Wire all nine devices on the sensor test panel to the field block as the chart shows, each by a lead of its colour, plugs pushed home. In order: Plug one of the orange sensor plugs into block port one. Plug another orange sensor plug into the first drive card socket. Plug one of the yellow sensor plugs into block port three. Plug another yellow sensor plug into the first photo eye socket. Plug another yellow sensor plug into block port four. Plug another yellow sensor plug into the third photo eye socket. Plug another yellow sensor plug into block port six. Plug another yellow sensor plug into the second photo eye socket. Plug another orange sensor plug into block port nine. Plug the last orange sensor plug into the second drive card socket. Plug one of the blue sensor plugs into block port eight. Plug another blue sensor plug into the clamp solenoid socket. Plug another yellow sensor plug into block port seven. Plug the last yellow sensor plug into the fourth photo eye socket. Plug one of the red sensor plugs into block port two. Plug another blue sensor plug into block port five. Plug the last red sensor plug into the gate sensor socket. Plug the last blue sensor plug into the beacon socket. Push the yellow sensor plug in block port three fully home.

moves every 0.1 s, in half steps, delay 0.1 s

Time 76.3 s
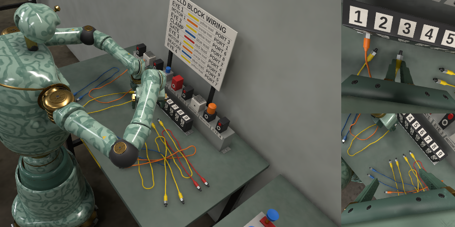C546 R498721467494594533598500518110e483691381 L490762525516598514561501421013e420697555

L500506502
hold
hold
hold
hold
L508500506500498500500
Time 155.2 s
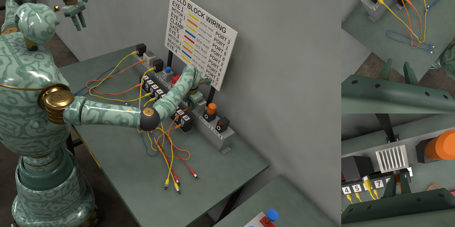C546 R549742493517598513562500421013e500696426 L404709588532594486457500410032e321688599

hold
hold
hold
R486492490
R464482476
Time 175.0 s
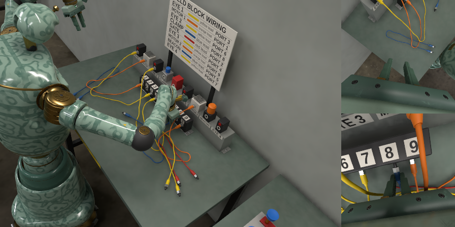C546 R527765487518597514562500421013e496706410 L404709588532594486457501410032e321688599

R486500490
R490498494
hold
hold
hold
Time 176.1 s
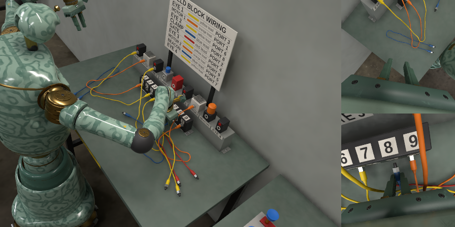C546 R526765486519597515562500421013e496706407 L404709588531594485457500410032e321688599

R506498506
R512498508
R516498512
R514498510
hold
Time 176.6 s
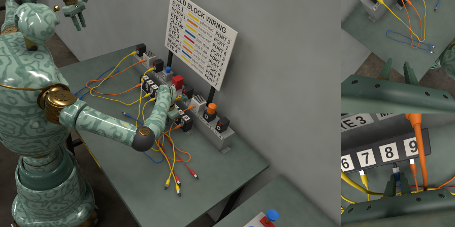C546 R527765487518597514561500421013e496706409 L404709588532594486457501410032e321688599

hold
hold
hold
R490502492504500496500
R466502476502500498500
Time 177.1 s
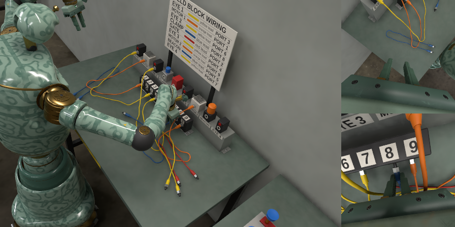C546 R527765487518597514561500421013e496706410 L404709588532594486457501410032e321688599

R444494460488500516500
R438478454472502536500
R440470456460502554500
R442460458454500564500
R444440458458498558500
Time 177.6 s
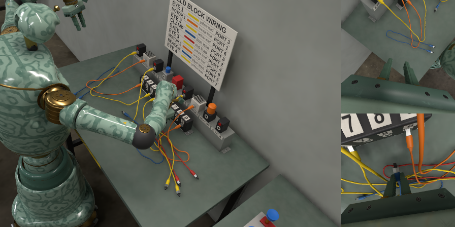C546 R514760477492599494560500420013e497702408 L404709589532594486457500410032e321688599

R446422460466498544500
R454422466480498524500
R468432476494500506500
R482460486512500484500
R492486494528500464500
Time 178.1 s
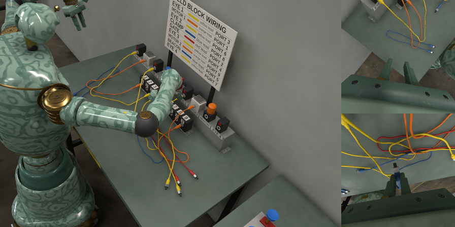C546 R503744469468592475561500421013e498690413 L404709589532594485457500410032e321688599

R502502500542500446500
R516506510548500438500
R548516536540500448500
R580532560526500466500
R586562564514500482500
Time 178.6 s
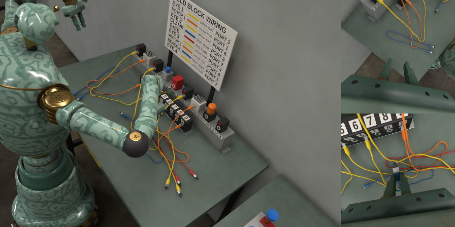C546 R509745473514598511561500421013e492695394 L404709588532594486457500410032e321688599

R572584552508500488500
R546586532e510532532
R528574518
R512544508502500498500
hold
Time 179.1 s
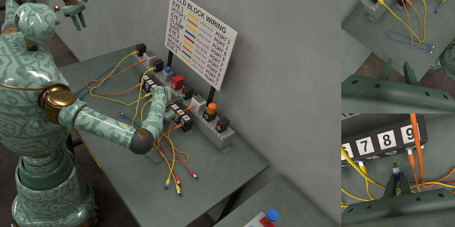C546 R523765484520597516561500421013e495703404 L404709588532594486457500410032e321688599

R500502500
hold
hold
hold
R508498506498498502500
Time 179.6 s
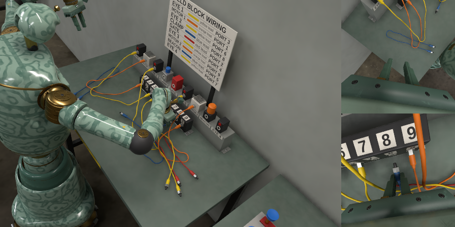C546 R523766484521596516561500421013e495704404 L404709589531594485457500410032e321688599

R516498512
R518498514
R516498512500500500500
R516498512
R518500512
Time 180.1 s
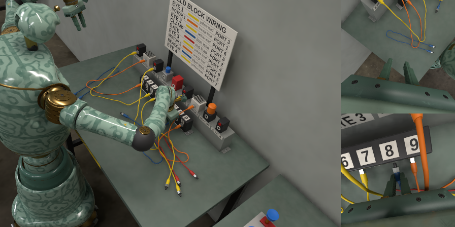C546 R527765487519597515562500421013e496704408 L404709588531594486457500410032e321688599

R514500510
R514500510
hold
hold
hold
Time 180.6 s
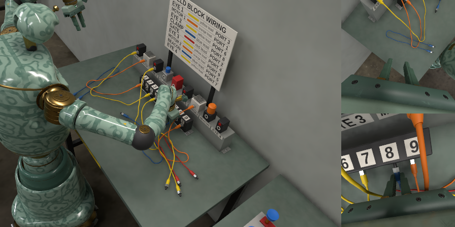C546 R527765487518597514562500421013e496705410 L404709588532594486457501410032e321688599

hold
R500500500
R488500492
R486500492
hold
hold
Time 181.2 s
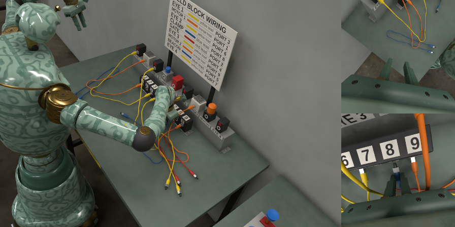C546 R526765487519597515562500421013e496704408 L405709589531594485457500410032e321688599

hold
hold
hold
hold
hold
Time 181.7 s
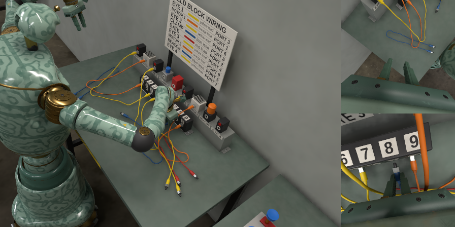C546 R526765486519597515562500421013e496704407 L404709589531594485457500410032e321688599

R500500498
R502502500
R504502502
R508500504
R514498510
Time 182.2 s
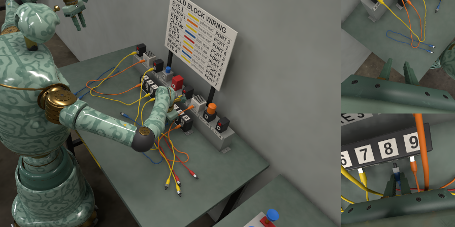C546 R526766486519597515562500421013e496705408 L404709588532594485457500410032e321688599

R516498514
R512498508
R508498504
hold
hold
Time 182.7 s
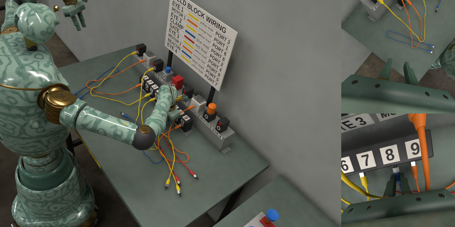C546 R528766488518597515562500421013e496705410 L404709588532594486457500410032e321688599

hold
hold
R514498510496502504500
R522496514494502506500
R522500514504502494500
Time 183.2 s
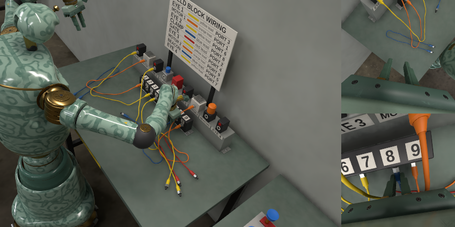C546 R528766488515598512561500421013e497705412 L404709588532594486457501410032e321688599

R518504512514502480500
R510502506510500486500
R506498502502500500500
R506498504498500504500
hold
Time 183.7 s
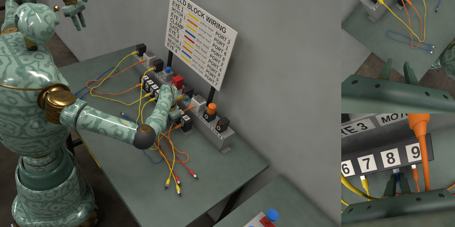C546 R529766489518597515561500421013e497705411 L404709588532594486457500410032e321688599

hold
hold
hold
hold
hold
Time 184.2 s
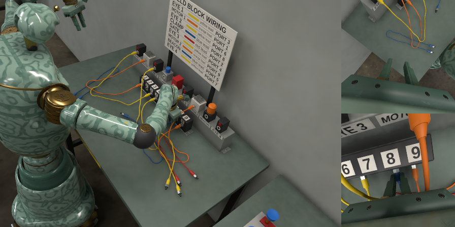C546 R529766489518597514561500421013e497705412 L404709588532594486457500410032e321688599

R512498508498500502500
R516496512496500504500
R518500512504500494500
R518504512514502480500
R512504508510502486500
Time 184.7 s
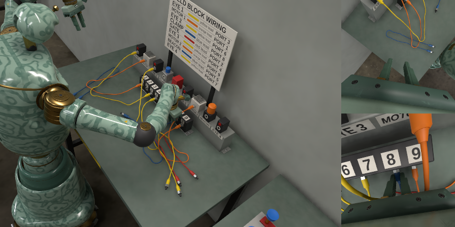C546 R529766489517598514562500421013e497705414 L404709588532594486457501410032e321688599

R506500504502500500500
R506498504
R506500504
hold
hold
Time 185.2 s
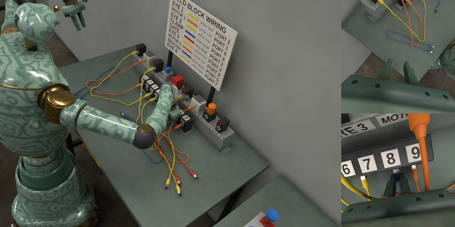C546 R529766489519597515561500421013e497705412 L404709588532594486457500410032e321688599

hold
R504498502500500498513
R500496500500500498494
R498498500502500500474
hold
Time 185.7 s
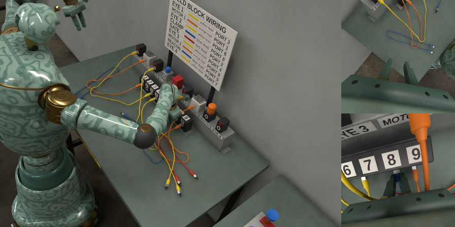C546 R530765489519597515561500421013e497705412 L405709589531594485457500410032e321688599

hold
R498496500498500500500
R504496504496500504500
R510494508496500506500
R512498508504500494500
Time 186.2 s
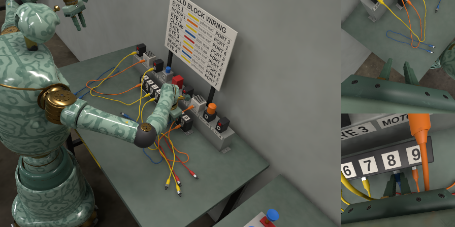C546 R530765489516598513561501421013e497705413 L404709588532594486457500410032e321688599

R512502506510502484500
R506500502508502490500
R502496500500500500500
R500496500
hold
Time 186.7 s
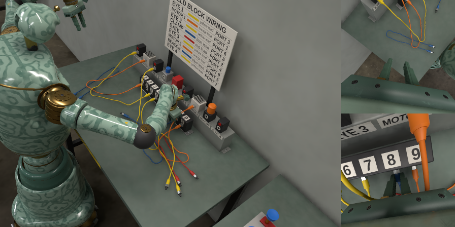C546 R530765489519597515561500421013e497705412 L404709588531594485457500410032e321688599

hold
hold
hold
hold
hold
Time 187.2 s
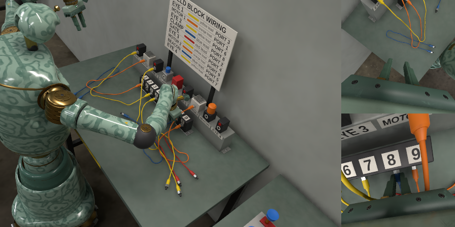C546 R530765489519597515561500421013e497705412 L404709588532594486457500410032e321688599

hold
R502496500502500500519
hold
R500498500
hold
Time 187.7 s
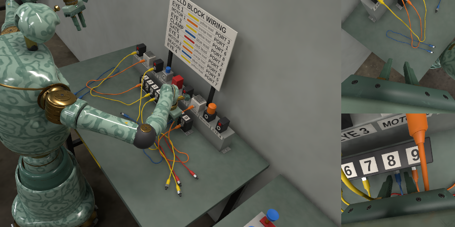C546 R530765489519597515561501421032e497705412 L404709589532594485457500410032e321688599

R498498500
R490476492
R478446484
R460418478500492500500
R444400476500482500500
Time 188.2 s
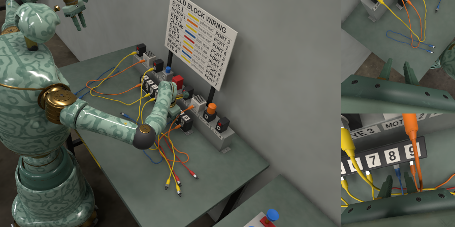C546 R527757487519597516562501421032e497703409 L404709589531594485457500410032e321688599

R426418488500456500500
R412452504498430500500
R412488520498412502500
R418514530498408502500e504508510
R420524532498406502500
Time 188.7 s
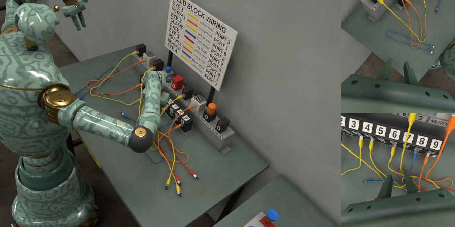C546 R507744487509597523594500466032e495697402 L404709588531594485457500410032e321688599

R420522530500406500500
R416516528500406500500
R414512526500406500500
R414518526500408500500
R416528524500410500500
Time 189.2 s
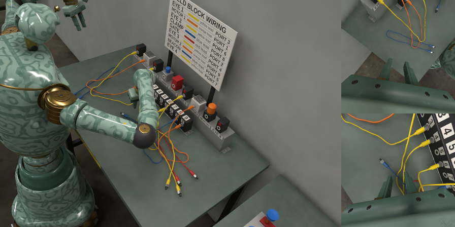C546 R487749494490597522590499543032e497702409 L404709588531594486457500410032e321688599

R434548518500428502500
R458564510500456500500
R480550504500480500500
hold
hold
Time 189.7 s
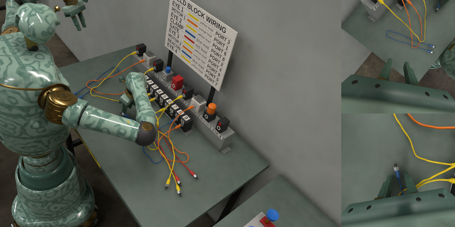C546 R472761498480597514555500584032e497711419 L404709588531594485457500410032e321688599

R500498500
hold
hold
R498516498
R496534498498498500500
R496542498
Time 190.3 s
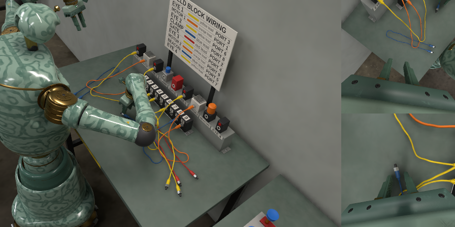C546 R472763498480597513555500584032e497712419 L404709588532594485457500410032e321688599

R496540498500498500500
R498532498
R498524498
R500516498
R500510498
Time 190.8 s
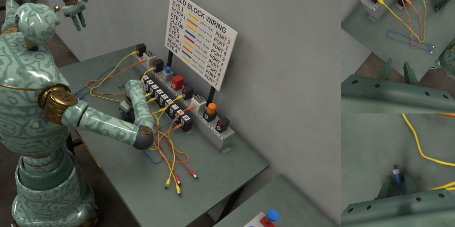C546 R471772498479597513553500585032e496717419 L404709588532594485457500410032e321688599

hold
hold
R500506500500500500468
hold
hold
hold
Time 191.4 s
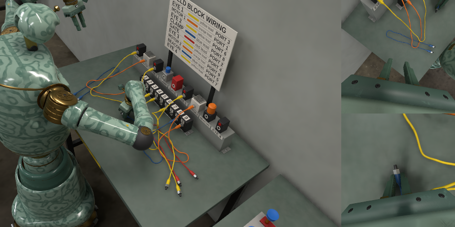C546 R471772498479597513553500585013e496717419 L404709588532594486457500410032e321688599

R500500500
R500472500
R500434502
R502402506500510500500
R506390514500524500500
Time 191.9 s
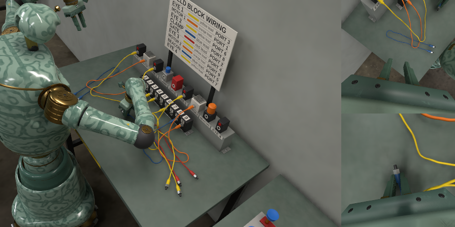C546 R471766498480597513554500584013e497714419 L405709589531594485457500410032e321688599

R518408528500548502500
R526436540500572502500
R530462546500584500500
R530478546500584500500
R532484546502586500500
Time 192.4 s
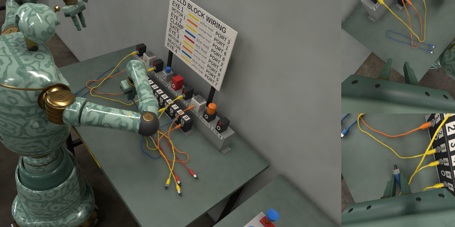C546 R476746505486597520583500555013e499700424 L404709588531594486457500410032e321688599

R532484544502586498500
R532484544502584498500
R532484546500584500500
R532486548500586500500
R538488550502584498500
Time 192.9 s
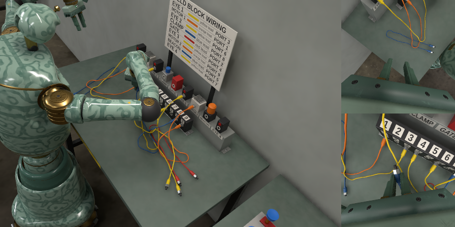C546 R485742519507597523596500472013e499692435 L404709588531594486457500410032e321688599

R558494560502574498500
R574500568502562500500
R572508564502538500500
R560512548500514498500
R536508526
